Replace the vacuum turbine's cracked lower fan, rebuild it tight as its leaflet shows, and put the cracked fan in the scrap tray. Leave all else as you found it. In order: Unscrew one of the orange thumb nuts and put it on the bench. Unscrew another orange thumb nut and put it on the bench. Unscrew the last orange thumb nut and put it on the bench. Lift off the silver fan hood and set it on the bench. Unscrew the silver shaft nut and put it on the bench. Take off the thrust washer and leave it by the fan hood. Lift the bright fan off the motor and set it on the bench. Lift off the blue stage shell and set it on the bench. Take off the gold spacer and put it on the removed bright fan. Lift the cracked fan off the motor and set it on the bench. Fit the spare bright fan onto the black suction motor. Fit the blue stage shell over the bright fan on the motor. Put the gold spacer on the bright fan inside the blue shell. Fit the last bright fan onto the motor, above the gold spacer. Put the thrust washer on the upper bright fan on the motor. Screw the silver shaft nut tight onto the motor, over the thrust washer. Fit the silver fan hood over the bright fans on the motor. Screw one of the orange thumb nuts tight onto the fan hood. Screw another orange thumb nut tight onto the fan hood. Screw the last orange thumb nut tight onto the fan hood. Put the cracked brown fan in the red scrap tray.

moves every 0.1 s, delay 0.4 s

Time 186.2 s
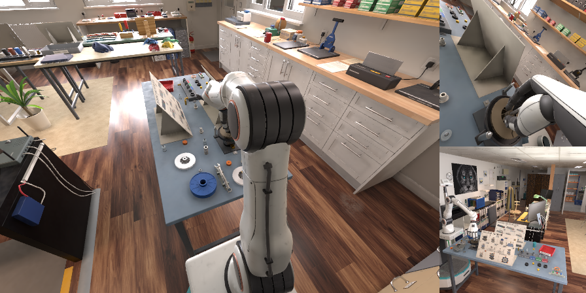C545 R511643428500600500561500579011t522551676i533581677m509585677r486557590l470555581e516540306 E478545

R500494499r500501496l500501497
R500485499i499495499r499501496l500501497
R501475499t500514496m500492497
R501469499t500513496m500493497r499502498l500501498
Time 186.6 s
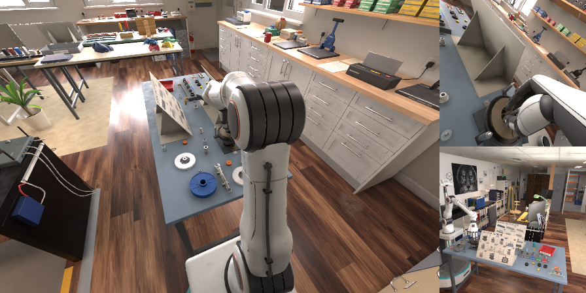C545 R511643428500600500561500579011t522551676i533581677m509585677r486558585l470557577e516540306 E478545

R501467499l500501499
R501467499t500515495m500491496r500502499l500501499
R499469498t500517494i499493497m500490496r500502499
R497473496t500519494i498492497
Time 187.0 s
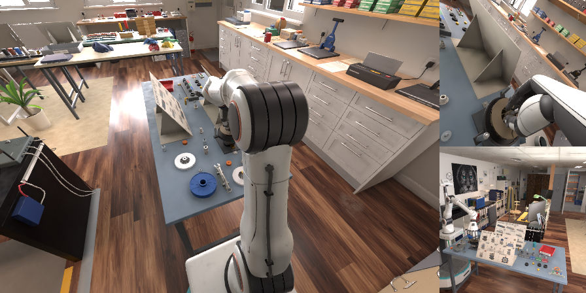C545 R511636428500600500561499579011t522550676i533581677m508585678r486559581l469558573e517538303 E478545

R492481490
R486489484m499489495
R478497475
R469500466
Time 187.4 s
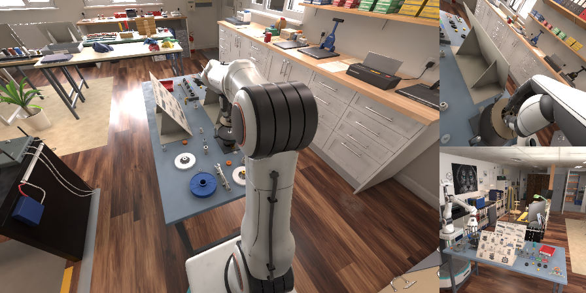C545 R510623428500600500561500579011t522551676i534580677m509585678r486561580l469559572e517537299 E478545

R464504460
R460508456
R460515456
R461521458
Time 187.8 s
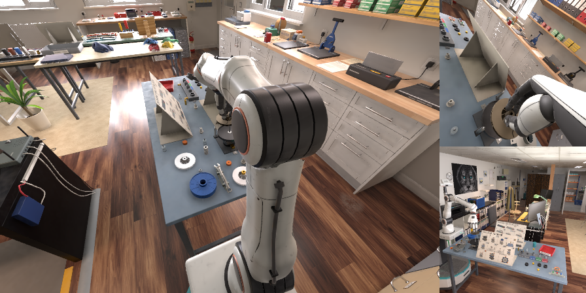C545 R503619419501600501561499579010t521551676i533580677m508585678r486561579l469559572e517535291 E478545

R462526460
R464529460
R464530461
R464530461498499502500
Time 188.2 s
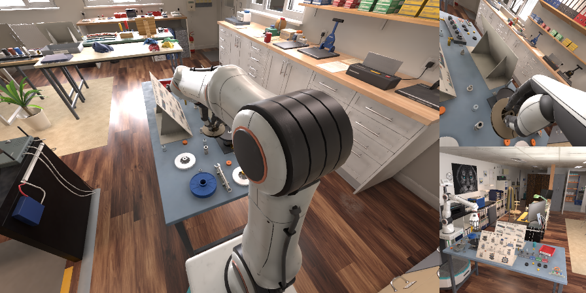C545 R486624401501600502561498579010t521551676i533580677m508585678r486561579l469559572e517533283 E478545

R464531461
R465531461
R465531461
R466529463
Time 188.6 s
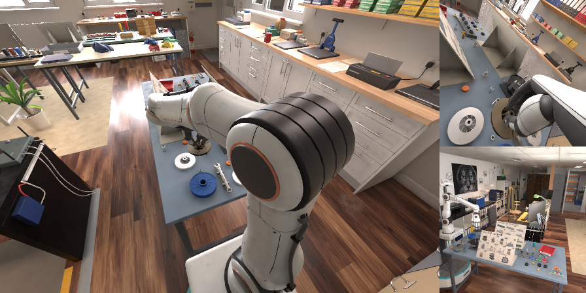C545 R470636384501600501561498579010t521551676i533580677m508585678r486561579l469559572e515533282 E478545

R471528468
R479525477
R487522486
R494521492
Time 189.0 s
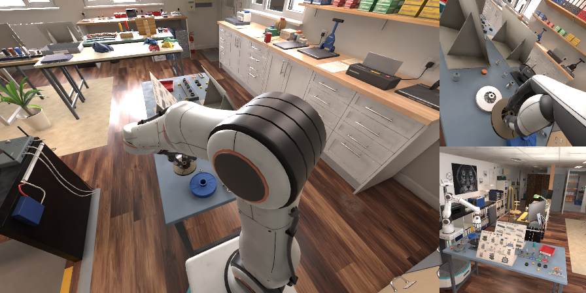C545 R454650367501600501560498580010t521551676i533580677m508585678r486561579l469559572e508535283 E478545

R499518497
R501513500
R502507500
R501502500t499518493
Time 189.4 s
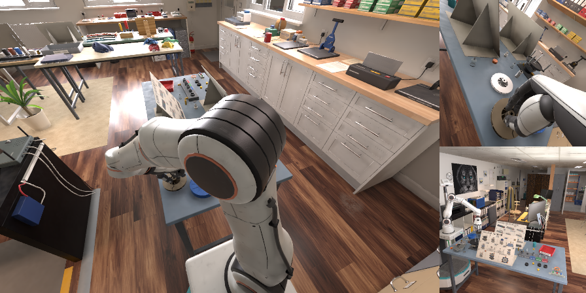C545 R446660358501600501560499580010t521551676i533580677m508585678r486561579l469559572e501537286 E478545

hold
hold
Rt500509498i499496499m500494498
Rt500500501i500501500m500500501
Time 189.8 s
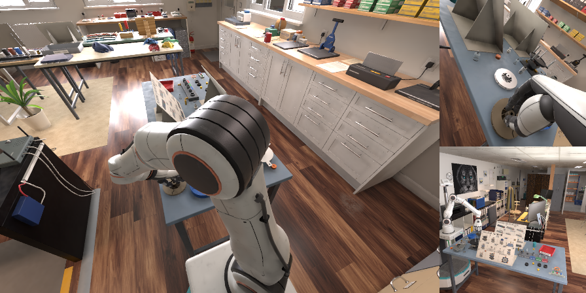C545 R446665358500600500560500580010t521551676i533580677m508585678r486561579l469559572e499537287 E478545

Rt500499500m500501500
Rt500499500i500502500m500502500
Rt500498499i500502500m500502499
Rt500497500i500503500m500503500
Rt500493500i500507500m500506500r500497504l501498504
Rt501491501m501506500r500496505l500498504
Rt501491501i501505500m501506500r500497510l501497508
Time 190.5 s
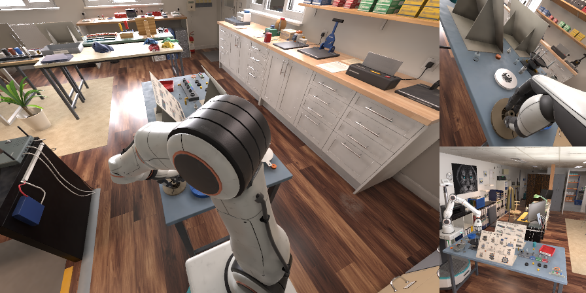C545 R446665358500600500560500580014t521549676i533583677m508587678r486561579l469559572e499537287 E478545

Rt501492501l500499505
Rt500494501m500499500r500499505l501500505
Rt500498501i500502501m500501500r500500505l501499505
Rt500508499i499498500m500497499r500500502l501499503
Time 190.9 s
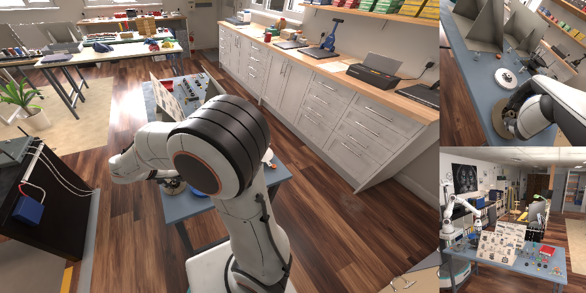C545 R446665358500600500560500580027t521543676i533590677m509594678r486557585l469557577e499537287 E478545

Rt501516497i499494499m500494498r500501498l501500498
Rt502523494i498490497m499490497r500500496
R501496499t501514496i499494498m499493498
R501486500t500500499i500501500m500499500r500500501l501500501
